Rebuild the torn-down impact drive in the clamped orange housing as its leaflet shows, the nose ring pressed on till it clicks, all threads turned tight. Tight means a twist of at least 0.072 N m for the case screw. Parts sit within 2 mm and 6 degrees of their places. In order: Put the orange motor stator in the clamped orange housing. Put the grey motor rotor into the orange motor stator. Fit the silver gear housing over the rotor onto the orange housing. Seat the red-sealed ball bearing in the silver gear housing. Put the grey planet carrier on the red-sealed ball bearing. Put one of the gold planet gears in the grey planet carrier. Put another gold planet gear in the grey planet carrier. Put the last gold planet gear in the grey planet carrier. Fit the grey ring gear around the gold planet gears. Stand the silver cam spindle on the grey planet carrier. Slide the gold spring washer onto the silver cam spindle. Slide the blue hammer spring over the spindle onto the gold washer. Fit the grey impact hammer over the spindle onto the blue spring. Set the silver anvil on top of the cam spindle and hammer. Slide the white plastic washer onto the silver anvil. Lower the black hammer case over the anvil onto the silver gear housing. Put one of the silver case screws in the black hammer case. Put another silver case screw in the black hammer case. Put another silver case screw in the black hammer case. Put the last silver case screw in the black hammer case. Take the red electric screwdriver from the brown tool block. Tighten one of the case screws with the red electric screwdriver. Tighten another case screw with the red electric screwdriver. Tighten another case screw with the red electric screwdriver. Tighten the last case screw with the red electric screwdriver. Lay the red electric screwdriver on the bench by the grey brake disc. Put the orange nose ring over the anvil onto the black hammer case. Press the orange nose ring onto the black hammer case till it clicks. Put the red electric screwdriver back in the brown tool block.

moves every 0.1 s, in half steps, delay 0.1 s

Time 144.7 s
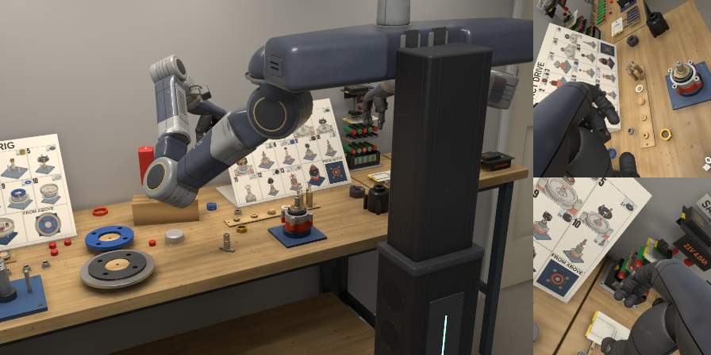C520 R582625706501600499459501591045t515517625i524577625m506576625r490540566l479539560e644581623 L464613616500600500426501432021t517478606i517427607m506456574r490460566l478461560e446609541

L501502497
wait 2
L501498497
hold
B500500503
B500501511
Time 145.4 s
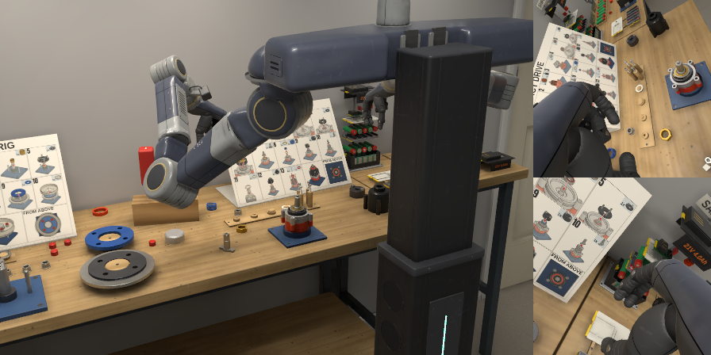C520 R582625706501600499459501591045t515517625i524577625m506576625r490540566l479539560e644581623 L464613616500600500427500432021t517478606i517427607m506456574r490460566l478461560e447609541

B500502524
B501503536
B501504547
B501506556
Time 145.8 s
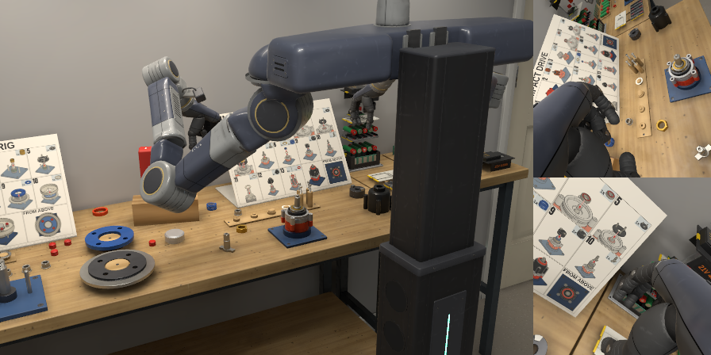C520 R570625707501600499453501588045t515517625i524577625m506576625r490540566l479539560e636581628 L458613609500600500431500427021t517478606i517427607m506456574r490460566l478461560e445609533

B500506563
B500506569
B500507573
B501507575
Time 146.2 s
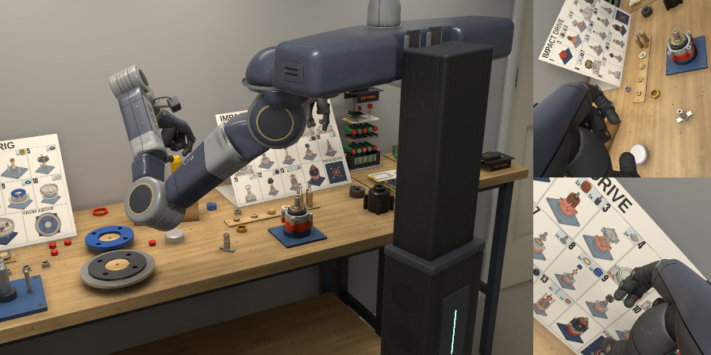C520 R532626704501600499437501578045t515517625i524577625m506576625r490540566l479539560e613581639 L440613587500600500446500416021t517478606i517427607m506456574r490460566l478461560e443609510

B501507575
B501507573
B500506568
B500505562
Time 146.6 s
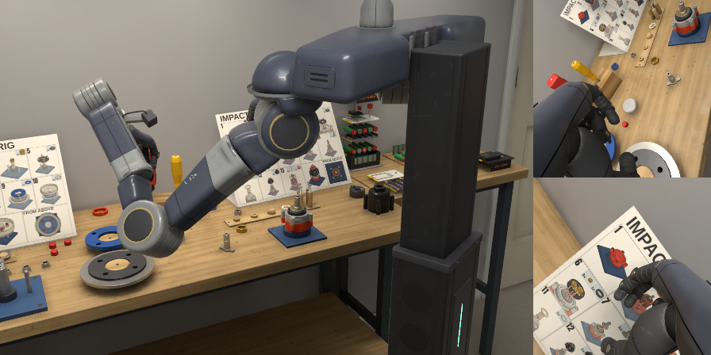C520 R489625692501600500421501561045t515517625i524577625m506576625r490540566l479539560e582581647 L426613557500600500467501406021t517478606i517427607m506456574r490460566l478461560e447609482

B500505554
B501504544
B501503533
B500502521
